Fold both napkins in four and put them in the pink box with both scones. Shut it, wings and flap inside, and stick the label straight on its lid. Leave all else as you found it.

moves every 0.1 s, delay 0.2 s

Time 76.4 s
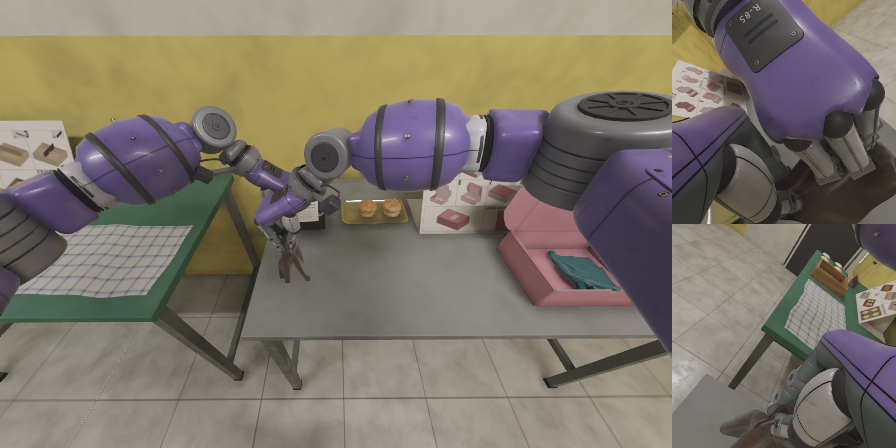C545 R473590325500600499400500499000t513537624i522549625m504550627r487548622e565528303 L472590345501600500400501499000t516464624i521450626m504454625r488453622e407546287 E500545

hold
hold
hold
hold
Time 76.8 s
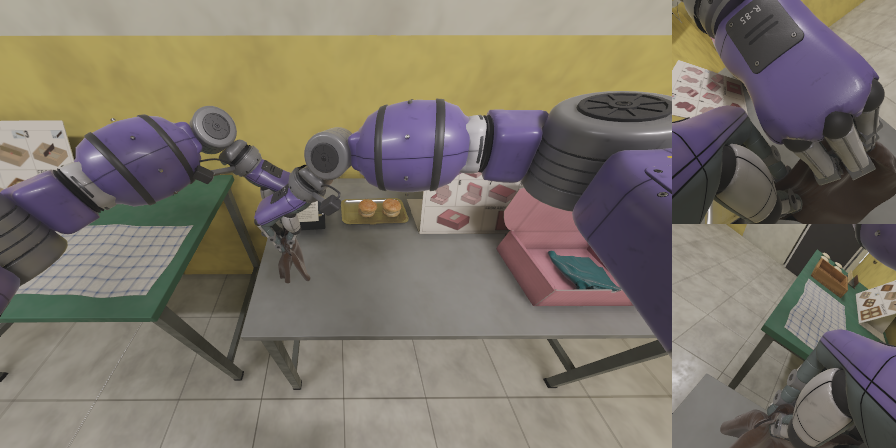C545 R473591325500600499400500499000t513537624i522549625m504550627r487548622e565528303 L472590345501600500400501499000t516464624i521450626m504454625r488453622e407546287 E500545

hold
hold
hold
B500498500
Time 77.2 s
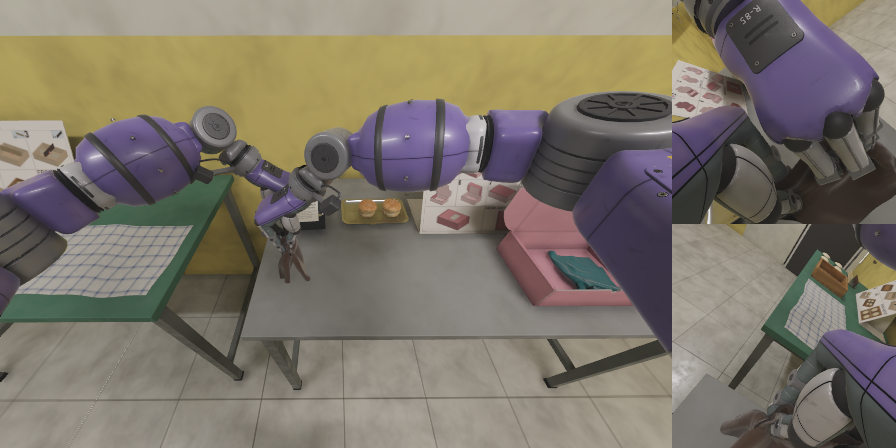C545 R473591325500600499400500499000t513537624i522549625m504550627r487548622e565528303 L472590345501600500400501499000t516464624i521450626m504454625r488453622e407546287 E500545

B500496500
B500493500
B500490500
B500488500
